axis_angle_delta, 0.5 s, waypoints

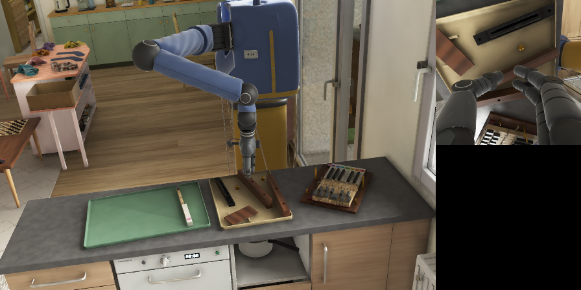R 672 -129 122, -7 -2 -100, -99 15 6, 19, tips 0 -21 176, 15 20 178, -15 20 178. Base. Camera 2379 -223 1131, -89 -1 -45, 3 100 -8

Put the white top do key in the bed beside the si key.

position: -3.2 -14.6 -0.4; rotation: 0.02 -0.03 -1.00 32.1; gripper: 1.8; thumb: 0.0 0.0 0.0; index: 0.0 0.0 0.0; middle: 0.0 0.0 0.0
base: 0.0 0.0 0.0
